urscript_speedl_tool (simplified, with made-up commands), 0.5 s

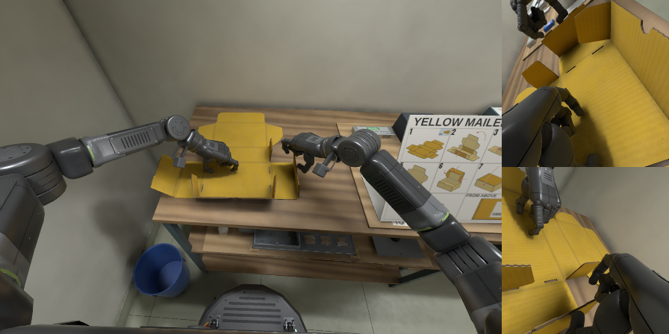R 135 508 428, -16 97 18, -64 -24 73, 27, tips 21 20 105, 16 78 108, 6 44 74, -10 40 66, -22 39 60. L -101 574 433, 3 100 1, -99 3 -10, 37, tips 14 -12 113, 15 -85 116, 6 -44 74, -10 -40 66, -22 -39 60. Base. Head 2 50. Camera 1401, 0 78 62, 100 0 0

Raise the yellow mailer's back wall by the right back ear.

right: speedl(in_tool([0.006, 0.021, -0.066, 0.13, 0.00, 0.00]), a=5)
right: rq_move(173)
right: set_thumb([-0.009, -0.003, 0.001])
right: set_index([0.000, 0.000, 0.000])
right: set_middle([0.000, 0.000, 0.000])
right: set_ring([0.000, 0.000, 0.000])
right: set_little([0.000, 0.000, 0.000])
left: speedl(in_tool([0.000, 0.001, 0.000, 0.00, 0.00, 0.00]), a=5)
left: rq_move(133)
left: set_thumb([0.003, 0.001, 0.002])
left: set_index([0.001, 0.001, -0.002])
left: set_middle([0.000, 0.000, 0.000])
left: set_ring([0.000, 0.000, 0.000])
left: set_little([0.000, 0.000, 0.000])
set_base([0.000, 0.000, 0.000])
set_head([0.00, 0.00])
